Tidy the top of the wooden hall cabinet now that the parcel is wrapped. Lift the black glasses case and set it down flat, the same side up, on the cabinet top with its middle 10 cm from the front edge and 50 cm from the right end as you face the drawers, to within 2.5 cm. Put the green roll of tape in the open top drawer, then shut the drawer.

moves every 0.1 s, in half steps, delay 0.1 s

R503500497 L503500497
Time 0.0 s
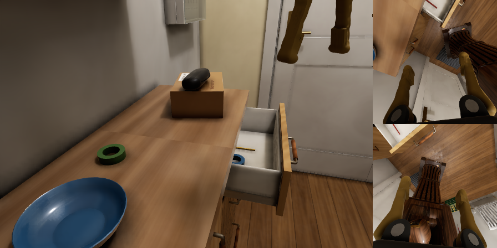C527 R615509391500600500589500546100e689441403 L547519339501600501589499546100e608418321

R501504496 L501504496
R501518496e487536511 L501518496e480530528
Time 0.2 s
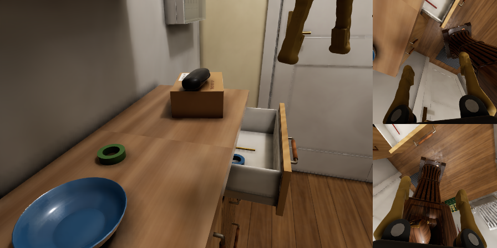C527 R615509391500600500589500546100e689441403 L547519339501600500589499546100e608418321

R501536497e487554511 L501536497e480548528
R501550497e487568511 L501550497e480562528
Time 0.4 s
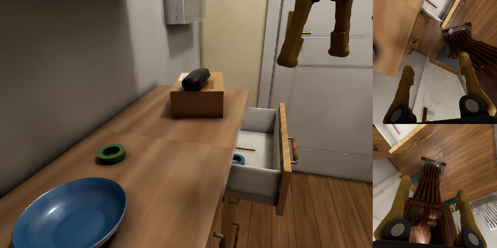C527 R615511391500600500589500546100e689441403 L547521339501600500589499545100e607418322

R501552497e487570511 L501552497e480564528
R503548497e487568511 L501546496e481562526
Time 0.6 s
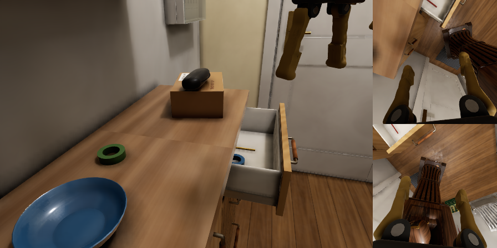C527 R615516392500600500589500546100e689446403 L547526339501600500589499546100e607423322

R502532495e488558508 L501532496e487554524
hold
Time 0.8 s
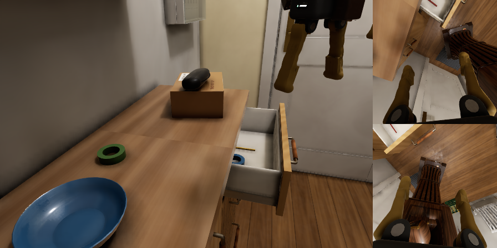C527 R615521392500600500589500546100e689451403 L547530339501600500589499546100e607427322

hold
hold
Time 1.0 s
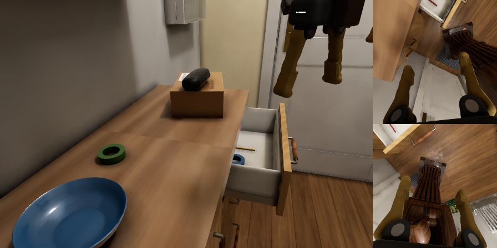C527 R615522391500600500589500546100e689453403 L547531339501600500589499546100e608430321

hold
hold
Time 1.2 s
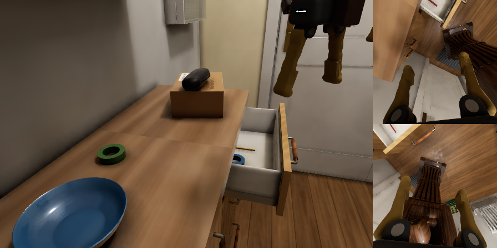C527 R615521391500600500589500546100e689453403 L547531339501600500589499546100e608430321

R501500497
L496498506503502501500
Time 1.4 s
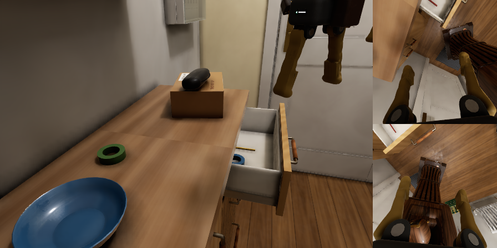C527 R615521391500600500589500546100e689453403 L547531339501600500589499546100e608430321

L486496526506508500500
L472494552511514502500
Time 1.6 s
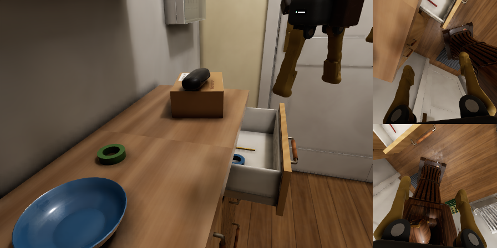C527 R615522391500600500589500546100e689453403 L546531340500600501589499545100e608430321

L458492579518520502500
L447492597522524503500e418520533
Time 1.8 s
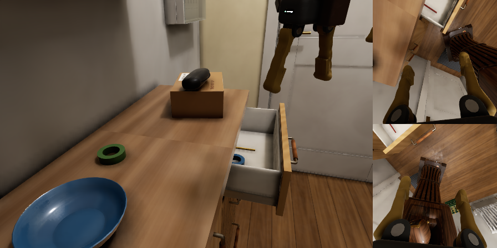C527 R615522392500600500589500546100e689453403 L544531345500600504591498540100e605430321

L442492607524526502500
L443496609524528502500
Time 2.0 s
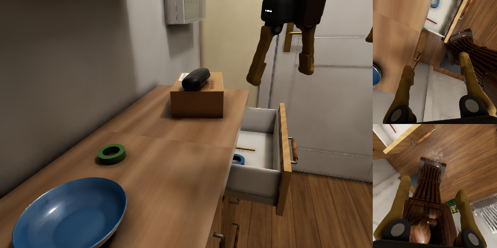C527 R615522391500600500589500546100e689453403 L539530354500599511594496533100e600430321

L443500609525528504500
L443502609525528504500
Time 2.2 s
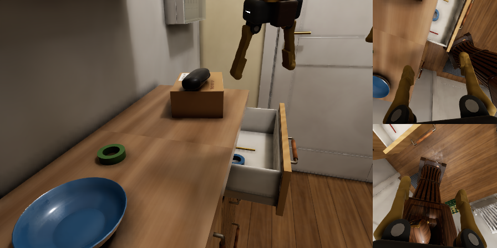C527 R615522392500600500589500546100e689453403 L533530364501598518597494524100e593432323

L441506610527528503500e400554546
L441508610527528503500
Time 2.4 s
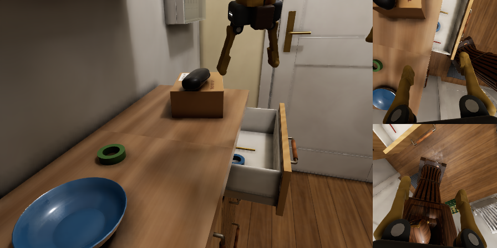C527 R615522391500600500589500546100e689453403 L528531374502597524599494515100e585434324

L442514607527528503500
L442516605525528504500
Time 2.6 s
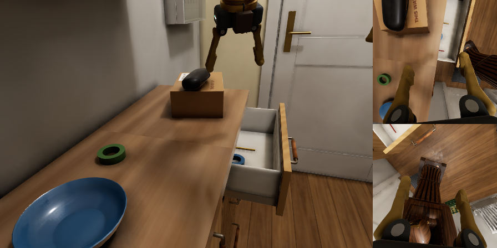C527 R615522392500600500589500546100e689453403 L523532384504595531600493506100e578437326

L444520605525526504500
L444524605527526503500
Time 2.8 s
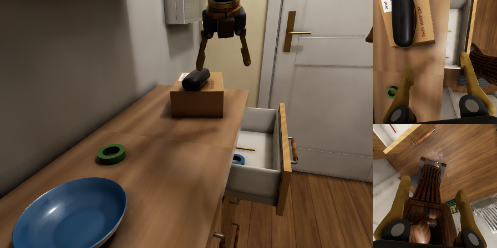C527 R615522391500600500589500546100e689453403 L518533394507593537600494497100e570442328

L446528604527526503500
L447528597525526504500e423638563
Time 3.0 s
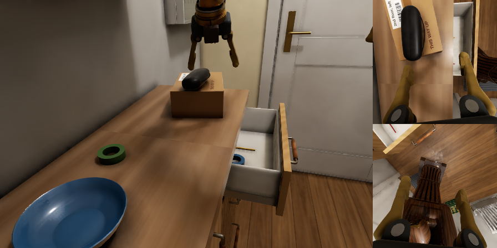C527 R615522392500600500589500546100e689453403 L513536404510590543599495488100e562449331

L452528587523524505500e436648565
L463524570520520503500
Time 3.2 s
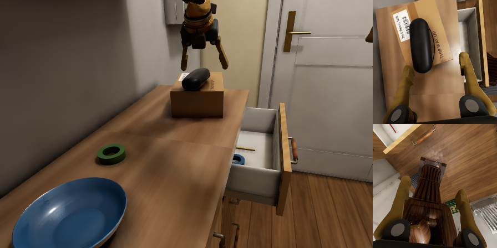C527 R615522391500600500589500546100e689453403 L507538413513587548598497480100e556457334

L477518548516514503500
L487510528511508500500
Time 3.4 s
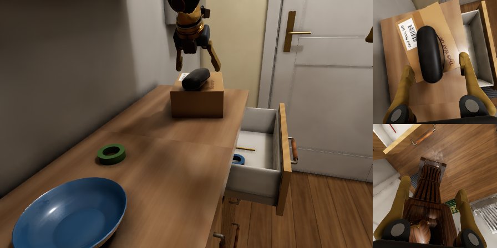C527 R615522392500600500589500546100e689453403 L504541420515584552596499474100e551467338

hold
L504502499
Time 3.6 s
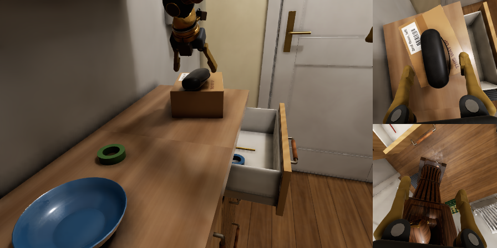C527 R615522392500600500589500546100e689453403 L502542423517583554596499471100e549472339

hold
hold
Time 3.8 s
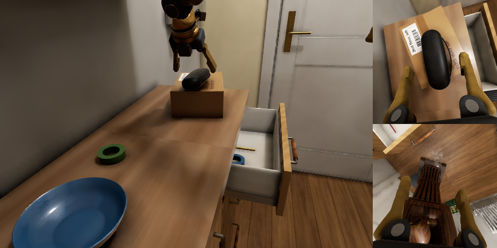C527 R615522392500600500589500546100e689453403 L502542423517583554596499471100e548474340

hold
hold
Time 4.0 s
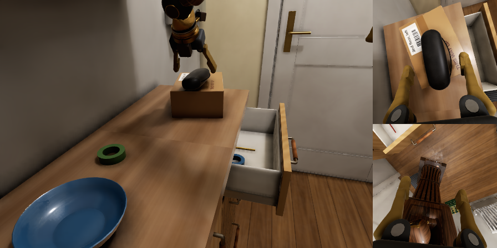C527 R615522392500600500589500546100e689453403 L502542423517582554596500471100e548474340

hold
L507496489
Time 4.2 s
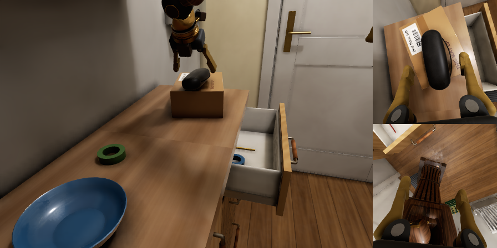C527 R615522392500600500589500546100e689453403 L502542423517582554596500471100e548474340

L509496488
hold
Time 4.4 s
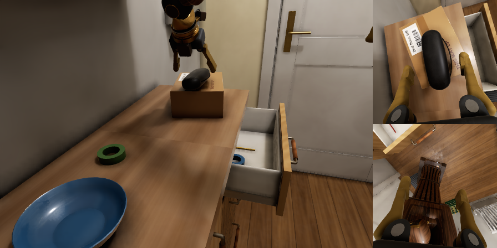C527 R615522392500600500589500546100e689453403 L502542423517582554596500471100e548474340

hold
hold
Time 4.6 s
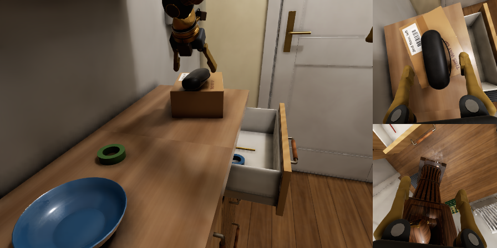C527 R615522392500600500589500546100e689453403 L502542423516582554596500471100e549473339

L508514499
L511528507
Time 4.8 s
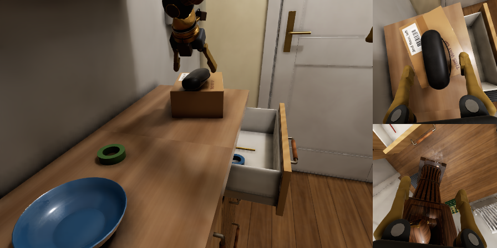C527 R615522392500600500589500546100e689453403 L502542423516582554596500471100e549473339

L515544512
L515546514500498500500
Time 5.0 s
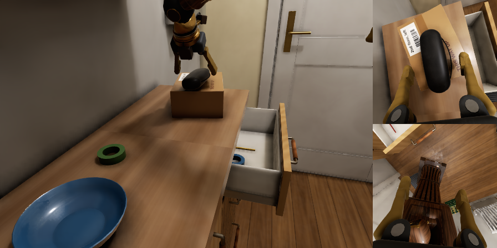C527 R615522391500600500589500546100e689453403 L503545425517583554596500471100e548475340

L516544509
L515532505500498500500
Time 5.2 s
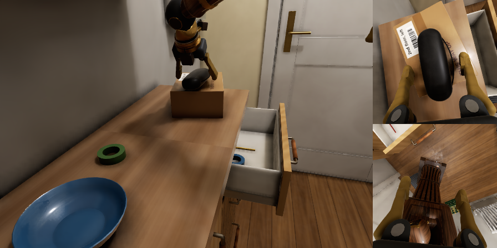C527 R615522392500600500589500546100e689453403 L504549427517583554596499471100e548478342

L512520498
hold
